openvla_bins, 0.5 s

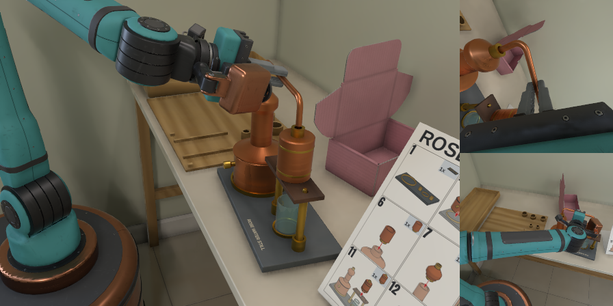R 81 -130 741, 91 9 40, 29 -83 -47, 9. Camera 531, 2 -87 -49

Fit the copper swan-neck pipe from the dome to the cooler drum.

128 137 132 135 127 130 1
